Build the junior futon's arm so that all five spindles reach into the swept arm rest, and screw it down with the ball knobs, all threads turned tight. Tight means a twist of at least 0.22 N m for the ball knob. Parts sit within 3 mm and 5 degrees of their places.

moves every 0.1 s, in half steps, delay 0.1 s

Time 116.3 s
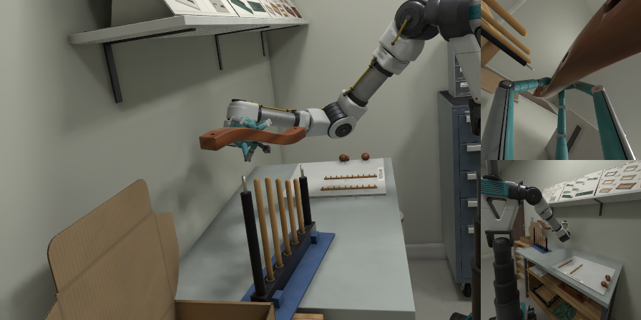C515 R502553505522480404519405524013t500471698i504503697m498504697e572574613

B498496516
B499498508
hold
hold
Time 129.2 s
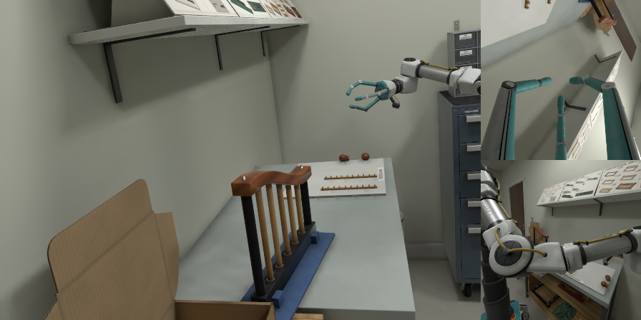C515 R604572690410506457511407464043t500472699i524514700m476514700e714565639

B500503478
B500502486
B500501494
hold
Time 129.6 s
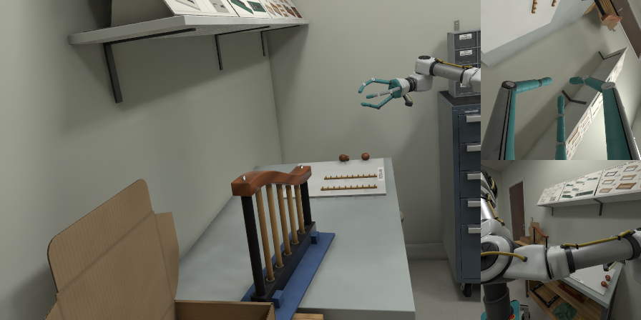C515 R615572693407506463509407463043t500472699i524514700m476514700e721565635

hold
R497504494503502496500
R495516493511504491500
R487540490520512481500
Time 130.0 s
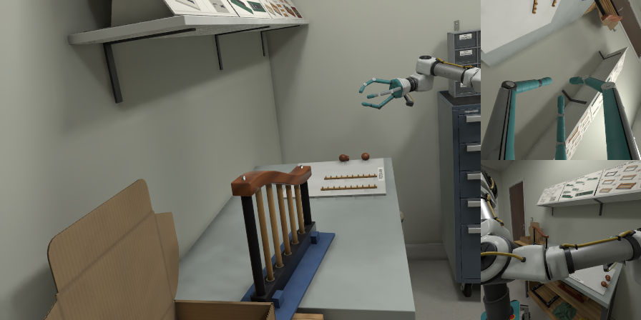C515 R615572693407506464509407463043t500472699i524514700m476514700e721565635

R480564488529520472500
R476578485534528465500
R478582485535536459500
R480578484533540457500
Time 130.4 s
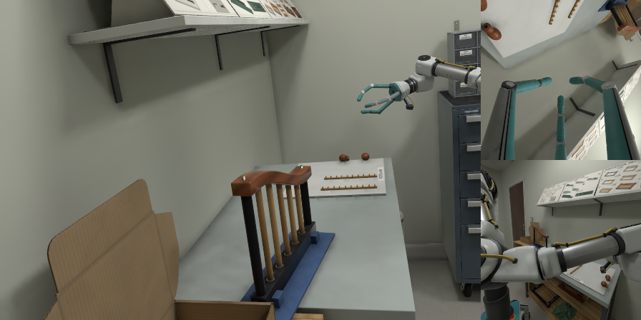C515 R613582693406522473494413452043t500472699i524514700m476514700e726567631

R482570484529544458500
R482560484523542463500
R484550484518542467500
R484542486514540470500
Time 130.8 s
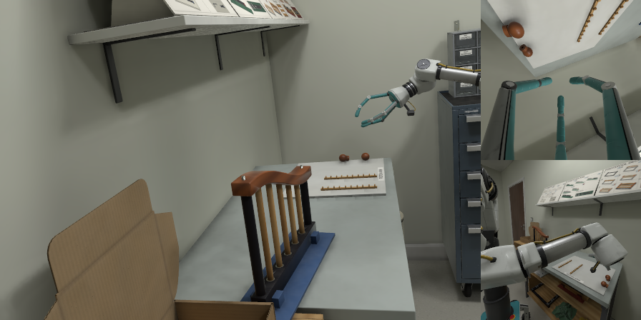C515 R610596693411546499463427443043t500472699i524514700m476514700e737567626

R484538486512540470500
R484536488510540468500
R482540488508542467500
R483542492507548463500
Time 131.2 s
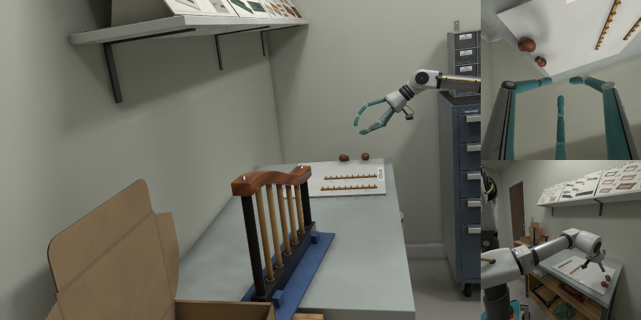C515 R608605692422560520440439449043t500472699i524514700m476514700e737571622

R481546492505552457500
R481548494504556453500
R479550495502556451500
R480550499500552454500
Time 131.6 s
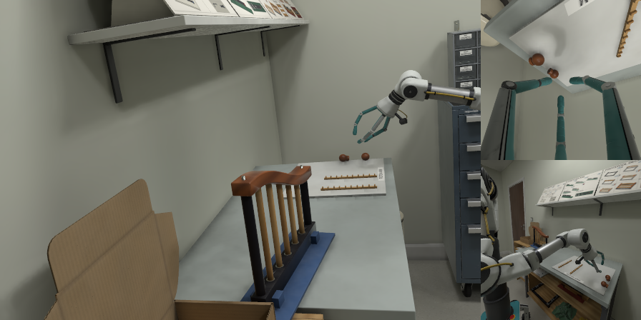C515 R607613693445573539417456466043t500472699i524514700m476514700e723581617

R482546502499546458500
R486536504498534468500
R491524505497524478500
R494512503
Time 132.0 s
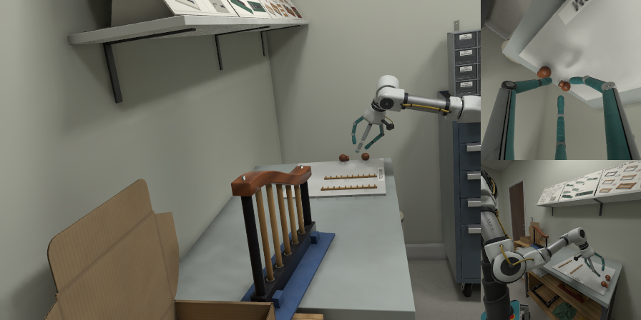C515 R606622694475583549403477490043t500472699i524514700m476514700e703584617

R498504500499506494500
hold
hold
hold
